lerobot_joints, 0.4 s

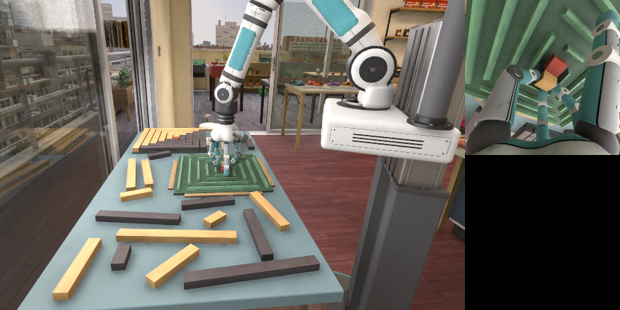R joints -1 35 123 0 21 -3, 483 8 32, 0 0 -100, 100 7 0, 25, tips 0 -20 146, 106 -34 136, 12 17 146, -11 16 145, -101 -33 139. Torso joints 733. Base. Camera 180 906 424, 27 -89 -36, -95 -30 3
{"j1.pos": -0.9, "j2.pos": 35.4, "j3.pos": 123.2, "j4.pos": 0.4, "j5.pos": 21.1, "j6.pos": -3.4, "grip.pos": 16, "thumb_x.pos": 0.0, "thumb_y.pos": -20.5, "thumb_z.pos": 146.3, "index_x.pos": 105.6, "index_y.pos": -34.0, "index_z.pos": 135.6, "middle_x.pos": 12.0, "middle_y.pos": 17.2, "middle_z.pos": 146.1, "ring_x.pos": -11.3, "ring_y.pos": 15.9, "ring_z.pos": 145.3, "little_x.pos": -101.0, "little_y.pos": -32.5, "little_z.pos": 138.9, "t1.pos": 733.4, "forward.pos": 0.0, "left.pos": 0.0, "turn_left.pos": 0.0}

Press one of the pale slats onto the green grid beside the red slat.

{"j1.pos": -1.0, "j2.pos": 35.6, "j3.pos": 123.1, "j4.pos": 0.3, "j5.pos": 21.0, "j6.pos": -3.3, "grip.pos": 15, "thumb_x.pos": 0.0, "thumb_y.pos": -21.4, "thumb_z.pos": 146.2, "index_x.pos": 105.6, "index_y.pos": -33.9, "index_z.pos": 135.5, "middle_x.pos": 12.1, "middle_y.pos": 16.4, "middle_z.pos": 146.2, "ring_x.pos": -11.3, "ring_y.pos": 16.2, "ring_z.pos": 145.4, "little_x.pos": -100.6, "little_y.pos": -32.6, "little_z.pos": 139.3, "t1.pos": 733.4, "forward.pos": -0.1, "left.pos": -0.3, "turn_left.pos": 0.0}
